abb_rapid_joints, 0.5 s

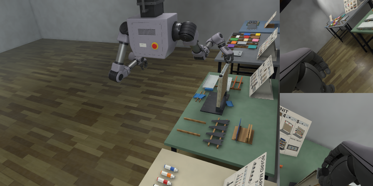R joints 42 3 54 -34 -105 101, 579 -401 341, 1 1 -100, -34 -94 -1, 17, tips 15 30 124, 22 63 125, 5 62 125, -12 42 56, -28 40 51. L joints -32 10 132 1 -48 1, 350 306 295, 26 10 -96, -96 12 -24, 25, tips 15 -27 124, 22 -67 125, 5 -66 125, -11 -40 66, -27 -38 59. Torso joints 642. Base. Camera -1293 -675 1095, 73 47 -49, 49 -87 -10
T_ROB_R: MoveAbsJ [42.2,2.6,53.6,-34.1,-105.3,101.3], vmax, fine, tool0;
T_ROB_R: g_MoveTo 17.3;
T_ROB_R: Set_thumb [15.1,30.3,124.1];
T_ROB_R: Set_index [21.9,63.3,125.3];
T_ROB_R: Set_middle [5.0,61.9,124.7];
T_ROB_R: Set_ring [-11.7,42.4,55.9];
T_ROB_R: Set_little [-27.6,39.6,50.9];
T_ROB_L: MoveAbsJ [-31.9,10.0,131.9,0.6,-48.4,0.5], vmax, fine, tool0;
T_ROB_L: g_MoveTo 24.6;
T_ROB_L: Set_thumb [15.2,-26.8,124.0];
T_ROB_L: Set_index [22.2,-66.7,125.1];
T_ROB_L: Set_middle [5.0,-66.2,125.1];
T_ROB_L: Set_ring [-11.3,-40.0,65.7];
T_ROB_L: Set_little [-27.1,-37.9,59.2];
Set_torso [642.3];
Set_base [0.0,0.0,0.0];

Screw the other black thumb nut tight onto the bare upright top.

T_ROB_R: MoveAbsJ [47.4,2.9,44.6,-31.4,-109.0,113.7], vmax, fine, tool0;
T_ROB_R: g_MoveTo 22.5;
T_ROB_R: Set_thumb [14.9,26.9,124.0];
T_ROB_R: Set_index [22.0,66.5,124.9];
T_ROB_R: Set_middle [5.0,64.9,124.7];
T_ROB_R: Set_ring [-11.7,41.5,56.8];
T_ROB_R: Set_little [-27.3,39.4,51.2];
T_ROB_L: MoveAbsJ [-31.8,10.0,131.9,0.6,-48.5,0.5], vmax, fine, tool0;
T_ROB_L: g_MoveTo 24.8;
T_ROB_L: Set_thumb [15.3,-26.6,123.8];
T_ROB_L: Set_index [22.3,-67.4,125.0];
T_ROB_L: Set_middle [5.0,-66.0,125.2];
T_ROB_L: Set_ring [-11.4,-39.9,65.7];
T_ROB_L: Set_little [-27.5,-38.2,59.1];
